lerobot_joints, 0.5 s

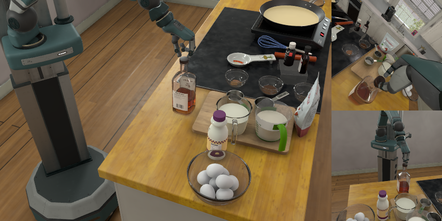R joints -45 33 83 26 4, 521 483 260, -2 3 -100, 74 67 1, 10, tips 15 29 125, 15 64 125, 6 44 74. Torso joints 793. Camera 1492 -36 937, -69 31 -65, 43 90 -3
{"j1.pos": -44.9, "j2.pos": 33.0, "j3.pos": 83.4, "j4.pos": 26.0, "j5.pos": 3.5, "grip.pos": 10, "thumb_x.pos": 15.2, "thumb_y.pos": 29.2, "thumb_z.pos": 124.7, "index_x.pos": 15.0, "index_y.pos": 64.4, "index_z.pos": 125.5, "middle_x.pos": 6.5, "middle_y.pos": 43.6, "middle_z.pos": 74.3, "t1.pos": 793.2}

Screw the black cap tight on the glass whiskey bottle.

{"j1.pos": -46.9, "j2.pos": 31.8, "j3.pos": 86.1, "j4.pos": 21.2, "j5.pos": -28.3, "grip.pos": 10, "thumb_x.pos": 14.6, "thumb_y.pos": 29.9, "thumb_z.pos": 123.9, "index_x.pos": 14.7, "index_y.pos": 64.8, "index_z.pos": 125.4, "middle_x.pos": 6.4, "middle_y.pos": 43.6, "middle_z.pos": 74.4, "t1.pos": 793.2}
